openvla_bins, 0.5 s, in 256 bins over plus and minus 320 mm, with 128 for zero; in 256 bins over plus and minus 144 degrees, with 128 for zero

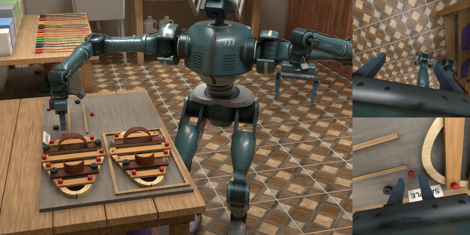R -458 33 1858, 0 92 40, 22 39 -89, 32. L 412 -71 1592, -1 91 41, -96 -12 25, 110. Base. Camera 855, 0 -91 -41

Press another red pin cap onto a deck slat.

128 138 132 128 127 128 74 128 128 128 128 128 128 255 128 128 128
